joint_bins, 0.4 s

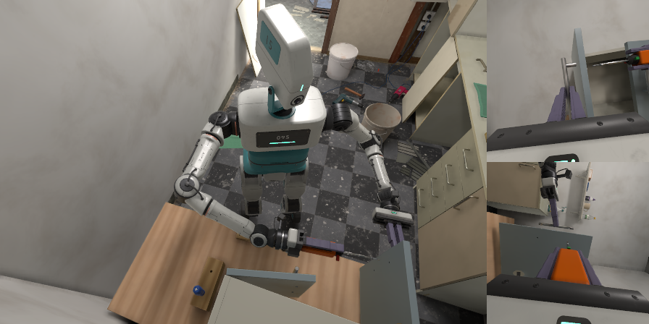R joints 90 26 -108 88 -128 -22 -53, 550 138 325, 24 97 0, 0 0 100, 42. L joints -15 42 8 107 0 17 -136, 548 363 260, 92 -29 26, -29 -96 0, 11. Torso joints 393. Base. Camera 761 -130 1187, -56 -3 -83, 4 100 -6

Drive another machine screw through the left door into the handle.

127 121 129 121 129 129 129 63 164 125 103 110 122 119 130 0 128 128 128 128
